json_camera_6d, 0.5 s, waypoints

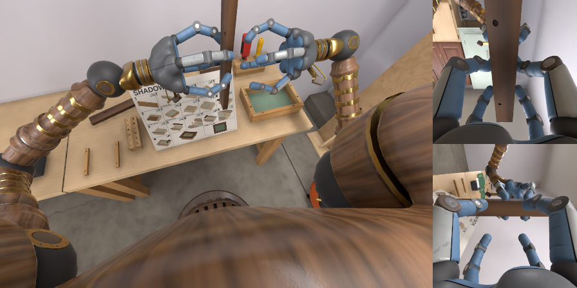R 103 -228 458, -97 23 -11, -18 -92 -35, 97, tips 0 -58 179, 58 0 178, 0 59 179, -59 0 178. L 16 -220 419, 97 -24 11, -18 -32 93, 65, tips 0 41 178, 44 -2 178, 2 -43 178, -40 2 177. Base. Camera 743, 0 -42 -91
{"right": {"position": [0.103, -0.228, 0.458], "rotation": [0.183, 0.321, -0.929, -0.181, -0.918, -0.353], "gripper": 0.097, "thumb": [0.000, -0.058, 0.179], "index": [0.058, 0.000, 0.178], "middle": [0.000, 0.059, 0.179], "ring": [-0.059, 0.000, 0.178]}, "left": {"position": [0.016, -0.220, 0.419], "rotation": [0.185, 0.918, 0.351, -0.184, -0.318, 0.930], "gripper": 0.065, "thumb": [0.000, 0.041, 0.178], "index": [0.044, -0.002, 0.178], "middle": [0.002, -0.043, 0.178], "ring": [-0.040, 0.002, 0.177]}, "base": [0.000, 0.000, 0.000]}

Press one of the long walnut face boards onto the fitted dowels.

{"right": {"position": [0.032, -0.208, 0.450], "rotation": [0.189, 0.319, -0.929, -0.187, -0.917, -0.353], "gripper": 0.097, "thumb": [0.000, -0.058, 0.179], "index": [0.058, 0.000, 0.178], "middle": [0.000, 0.058, 0.179], "ring": [-0.058, 0.000, 0.178]}, "left": {"position": [0.016, -0.220, 0.418], "rotation": [0.185, 0.918, 0.351, -0.184, -0.318, 0.930], "gripper": 0.049, "thumb": [0.001, 0.027, 0.172], "index": [0.028, 0.010, 0.172], "middle": [-0.011, -0.027, 0.171], "ring": [-0.026, -0.009, 0.172]}, "base": [0.000, 0.000, 0.000]}
